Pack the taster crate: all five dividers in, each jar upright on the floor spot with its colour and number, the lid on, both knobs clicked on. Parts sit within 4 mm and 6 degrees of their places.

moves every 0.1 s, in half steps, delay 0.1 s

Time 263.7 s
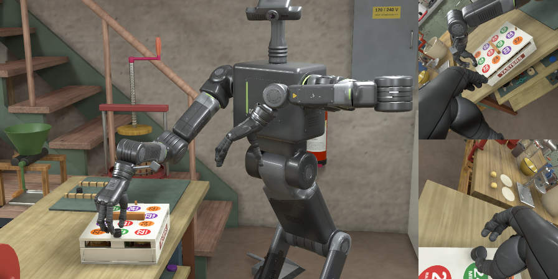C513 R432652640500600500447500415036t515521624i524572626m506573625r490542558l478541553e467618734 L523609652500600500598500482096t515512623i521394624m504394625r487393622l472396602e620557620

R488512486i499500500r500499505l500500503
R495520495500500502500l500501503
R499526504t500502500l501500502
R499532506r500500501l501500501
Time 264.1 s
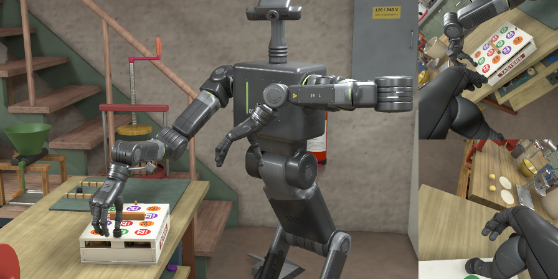C513 R430652636500600500448500415040t514518624i524573626m506573626r490540565l478540558e467614730 L523609652500600500598500482096t515512623i521394624m504394625r487393622l472396602e620557620

Rt501504500l501500501
Rt501505500
R497530506t502505500
Rt502506500
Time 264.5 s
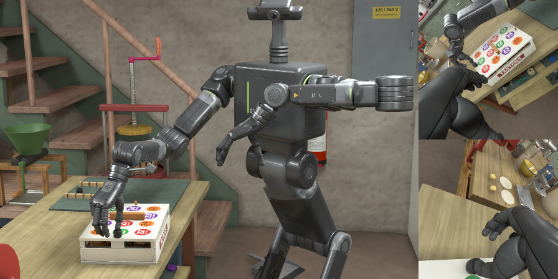C513 R430653636500600500448500415040t514518624i523573626m506573626r490540566l479539559e467614730 L523609652500600500598500482096t515512623i521394624m504394625r487393622l472396602e620557620

Rt502507500
R497526506
R497520506t502508500
R497514506
R497508504t502508500
R499500506
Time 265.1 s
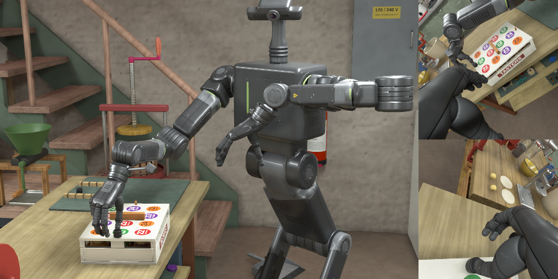C513 R430653636500600501448501415039t515519624i523573626m506573626r490540566l479540559e467614730 L523609652500600500598500482096t515512623i521394624m504394625r487393622l472396602e620557620

R504492511
R511490520
R519492531t500498500
R519506533t499495500
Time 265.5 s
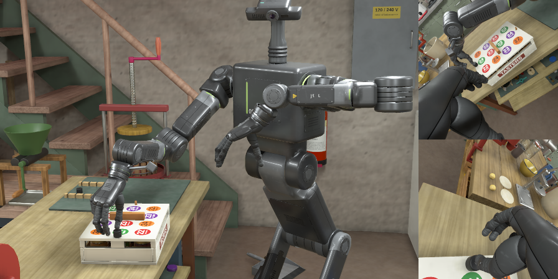C513 R430652637500600500448500415032t516526624i523573626m506573626r490540566l479540559e467616732 L522610651500600500598500482096t515512623i521394624m504394625r487393622l472396602e620557620

R511520522
R504526511
R499522504
R500514502
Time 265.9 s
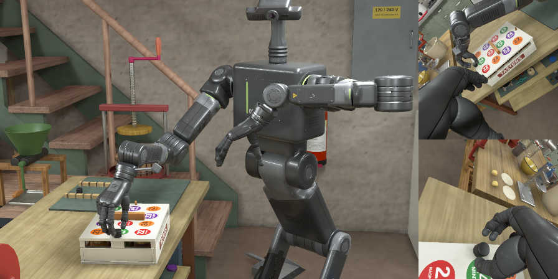C513 R433655642500600500448500415037t515521624i523573626m506573626r490540566l479540559e468620737 L523609652500600500598500482096t515512623i521394624m504394625r487393622l472396602e620557620

hold
hold
hold
hold
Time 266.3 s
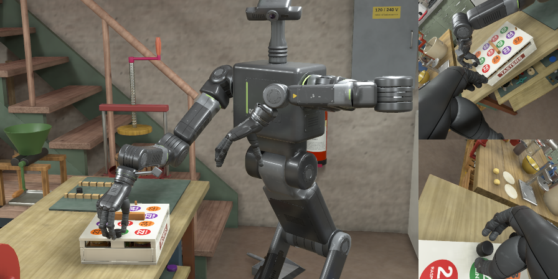C513 R433657642500600500448500415037t515521624i523573626m506573626r490540566l479540559e468621737 L523609651500600500598500482096t515512623i521394624m504394625r487393622l472396602e620557620

hold
hold
R499498504
R499496506
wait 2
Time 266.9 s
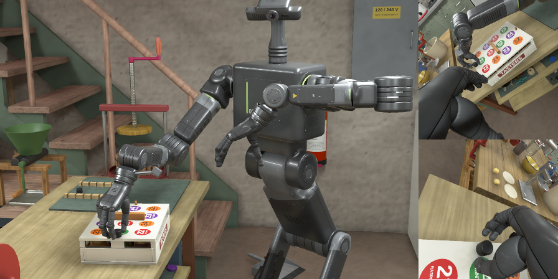C513 R433657642500600500448500415037t515521624i523573626m506573626r490540566l479540559e468621737 L523609651500600500598500482096t515512623i521394624m504394625r487393622l472396602e620557620

hold
Rt500506500i500494500m500494500
hold
Ri500494500m500494500
Rt500505500i500494500m500494500
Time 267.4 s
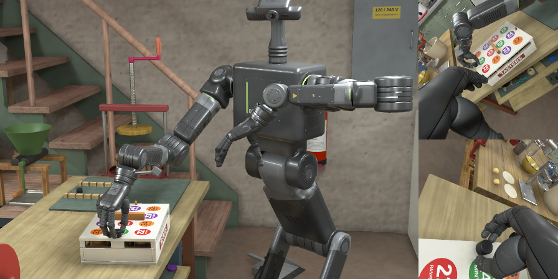C513 R433657642500600500448500415027t515526624i523568626m506568626r490540566l479540559e468621737 L523609651500600500598500482096t515512623i521394624m504394625r487393622l472396602e620557620

Rt500504500i500494500m500494500
Rt500504500i500494500m500494500
Rt500499500i500494500m500494500
Rt500502499i500498499m500498499
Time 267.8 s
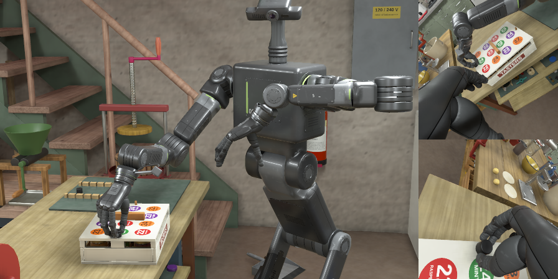C513 R433657642500600500448500415019t515528625i524562626m506562626r490540566l479540559e468621737 L523609651500600500598500482096t515512623i521394624m504394625r487393622l472396602e620557620

Rt500507498i500496498m500497498r500500499l500500499
Rt501512497i499495498m500496497r500500497l500500497
Rt501513497i499494498m500495498
Rm500495498r500500497
Ri499493498r500500497l501501498
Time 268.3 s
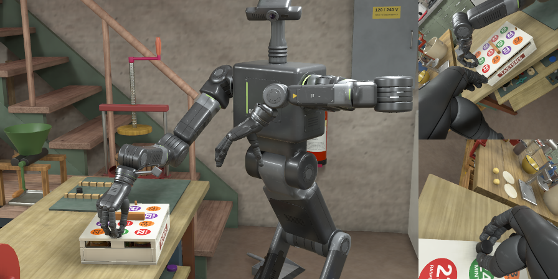C513 R433657642500600500448500415017t516530624i524562626m506561625r490540564l479540557e468621737 L523609651500600500598500482096t515512623i521394624m504394625r487393622l472396602e620557620

R500496502l501501498
R500494502r500500497l501501498
R500492502r500501497l500500498
hold
Rr500501497l500500498
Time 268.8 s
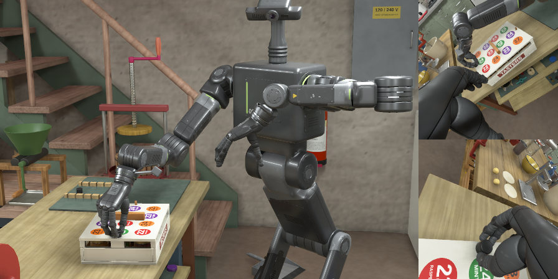C513 R433657642500600500448500415017t516530624i524562626m506561625r490540560l479541554e468621737 L523609651500600500598500482096t515512623i521394624m504394625r487393622l472396602e620557620

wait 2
Rt500506499i499497499m500497499
R502496502t500499500i500499500m500499500r500500501l500500501
Ri500501500m500501500
Rt500499500i500502500m500502500
R499480504t500498500i500503500m500503500
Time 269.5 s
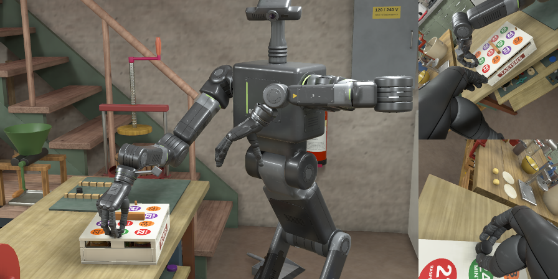C513 R433657642500600500448500415020t515528625i524562626m506562626r490541558l478541553e468621737 L523609651500600500598500482096t515512623i521394624m504394625r487393622l472396602e620557620

R497464508t500498500i500503500m500503500
R485454534502502500500t500492500i500509500m500509500r500500502l500499502
R474458565502506500500t500494500l500499504e464500551
R462472599500508500500r500499506e458510585
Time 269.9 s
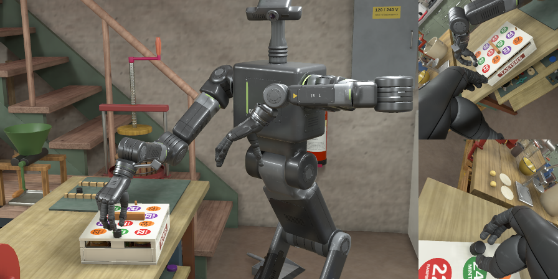C513 R432651644499600500447500415027t515525625i524567626m506567626r490541559l478540553e466620738 L523609651500600500598500482096t515512623i521394624m504394625r487393622l472396602e620557620

R452486624500508498500l501499504
R449494634500510498500r500500504
R449498634500510500500r500500502
R449500632500512500500r500500502l500500501
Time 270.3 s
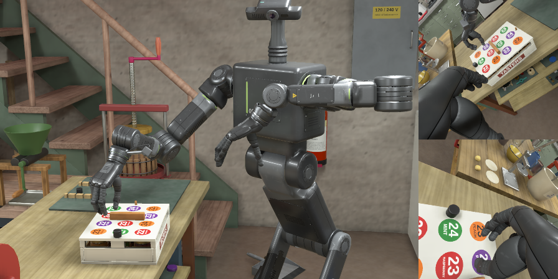C513 R423647667499600500442500419037t515521625i524573626m506573626r490540564l479539558e459623758 L522609652500600500598500482096t515512623i521394624m504394625r487393622l472396602e620557620

R449498634500512498500
R449498634500512498500
R449498632500512500500
R447498631500512500500
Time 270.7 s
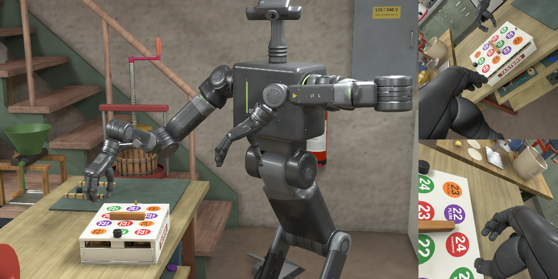C513 R412647694500600500435500424037t515520625i524573626m506573626r490540566l479539559e457624781 L522609652500600500598500482096t515512623i521394624m504394625r487393622l472396602e620557620

R449498632500512500500
R449498632500512500500
R449498632502512500500
R449498634502514500500
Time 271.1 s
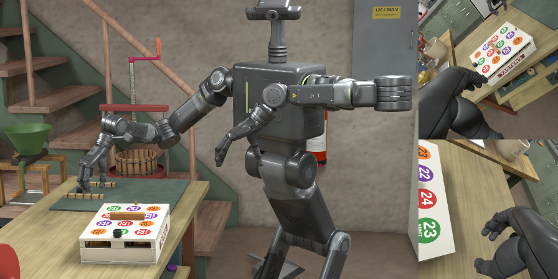C513 R402647721499600499429499429037t515520625i524573626m506573626r490540566l479539559e458620802 L522609652500600500598500482096t515512623i521394624m504394625r487393622l472396602e620557620

R449498632500512500500
R449498630500512500500
R449498632500512498500
R449498632502512498500
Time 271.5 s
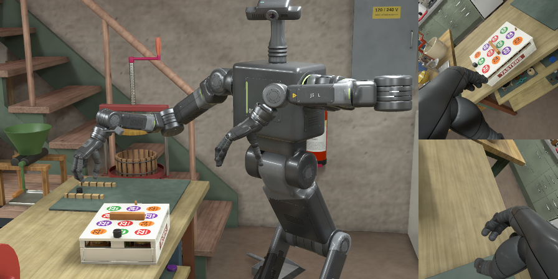C513 R391647748499600500423499436037t515520625i524573626m506573626r490540566l479539559e462612820 L522609652500600500598500482096t515512623i521394624m504394625r487393622l472396602e620557620

R449500630502512500500
R449504630502512500500
R452510626500512500500
R453528618500512500500
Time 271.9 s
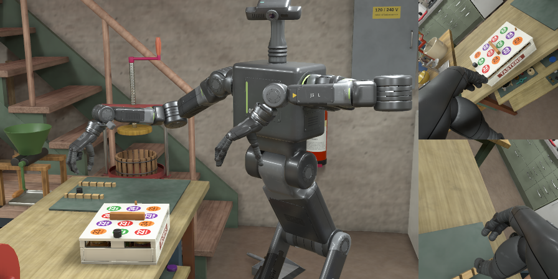C513 R380647775500600500418500443037t515520625i524573626m506573626r490540566l479539559e466607828 L522609652500600500598500482096t515512623i521394624m504394625r487393622l472396602e620557620

R460550603502510500500
R470566574502508500500
R483570544502506502500
R493562519502504502500
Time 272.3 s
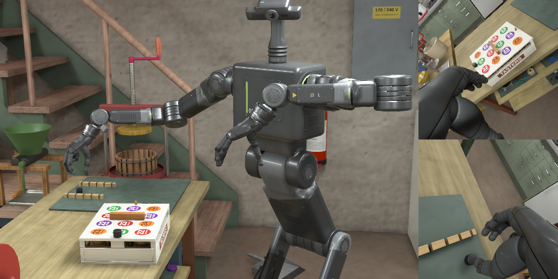C513 R371657797501600499414500449037t515520625i524573626m506573626r490540566l479539559e466608828 L522609652500600500598500482096t515512623i521394624m504394625r487393622l472396602e620557620

R499548506502504500500
R500524500
R500508498
hold
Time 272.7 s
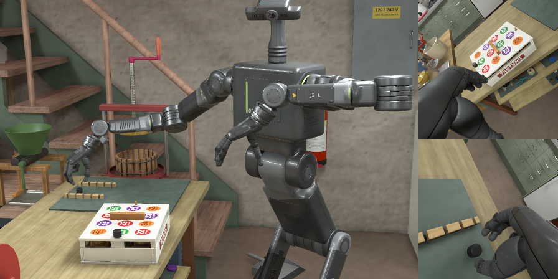C513 R370667800500600500413500451037t515520625i524573626m506573626r490540566l479539559e466611825 L522609652500600500598500482096t515512623i521394624m504394625r487393622l472396602e620557620

hold
hold
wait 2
R503496494
hold
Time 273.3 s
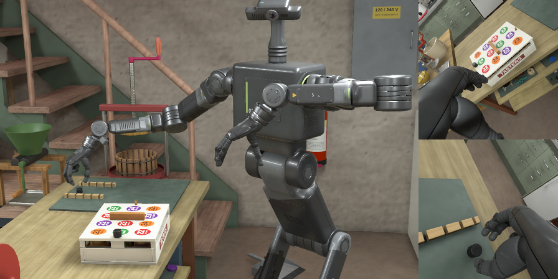C513 R370667800500600500413500451037t515520625i524573626m506573626r490540566l479539559e466611825 L522609652500600500598500482096t515512623i521394624m504394625r487393622l472396602e620557620

hold
hold
R502508498
R502520498
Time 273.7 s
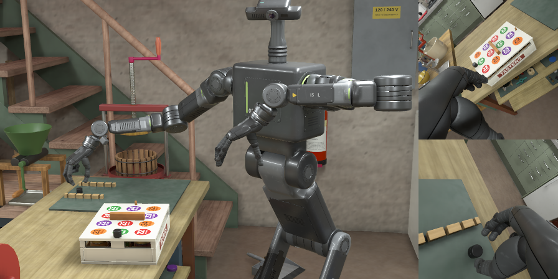C513 R370667799500600500413500451037t515520625i524573626m506573626r490540566l479539559e466612825 L522609652500600500598500482096t515512623i521394624m504394625r487393622l472396602e620557620

R502530500
R500532500
R500528498
R500516498
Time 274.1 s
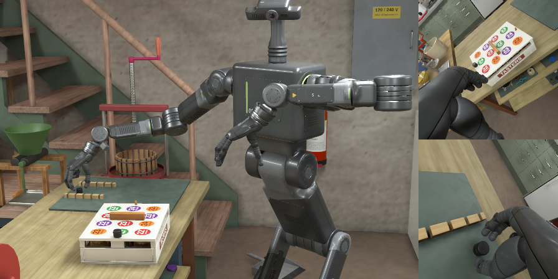C513 R370674800500600500413500451037t515520625i524573626m506573626r490540566l479539559e466614823 L522609652500600500598500482096t515512623i521394624m504394625r487393622l472396602e620557620

R502506498
R502500498
hold
hold
Rt500506500i499494500m500494500
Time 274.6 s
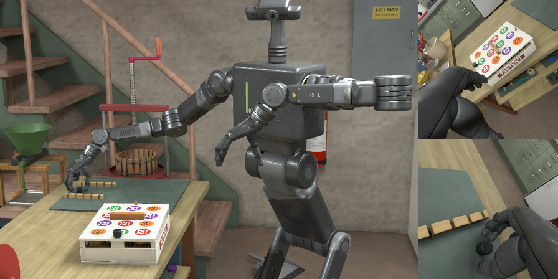C513 R370675799500600500413500451037t515520625i524573626m506573626r490540566l479539559e466615822 L522609652500600500598500482096t515512623i521394624m504394625r487393622l472396602e620557620

hold
Rt500506500i500493500m500493500
Rt500505500i500494500m500493500
Rt500505500i500494500m500493500
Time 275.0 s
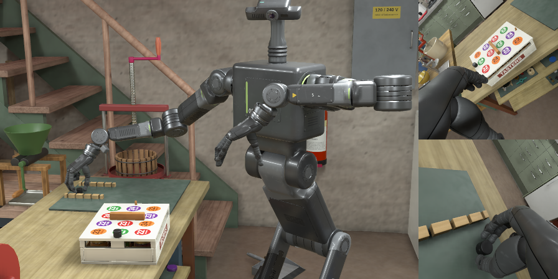C513 R370675799500600500413500451025t515526625i524566626m506566626r490540566l479539559e466615822 L522609652500600500598500482096t515512623i521394624m504394625r487393622l472396602e620557620

Rt500505499i500493499m500493499
Rt499500500i500493500m500498499
Rt500503499i500498499m500497498
Rt500509498i499498499m500496498r500500499
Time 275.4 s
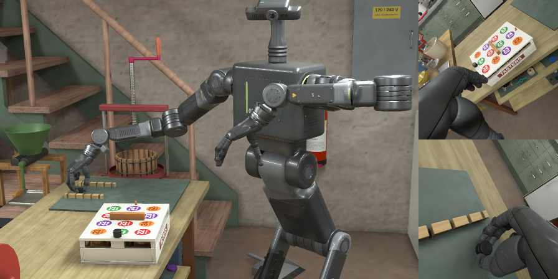C513 R370675799500600500413500451019t515527625i524560626m506562626r490540566l479539559e466615822 L522609652500600500598500482096t515512623i521394624m504394625r487393622l472396602e620557620

Rt501514496i499497498m500494498r500500497l501500497
R502488498t501511497i499497499m500495498
R502470498r500500497
R503448496500494500500i499496499r500500497l501501497
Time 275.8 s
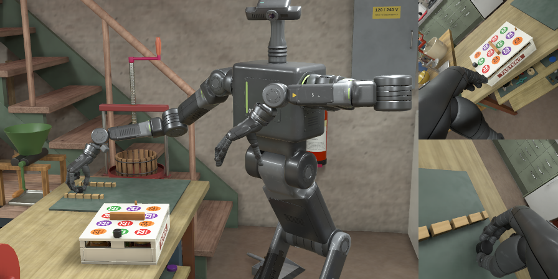C513 R371674799500600500413500451017t516529624i524561625m507562626r490540563l479539557e466615822 L522609652500600500598500482096t515512623i521394624m504394625r487393622l472396602e620557620

R505430495500482500500r500500497
R513416482500468500500t500510498i499495499r500500497
R528410462500456500500m499494498r500500497l500500498
R544416440500448500500t500511497i499495498l500500498
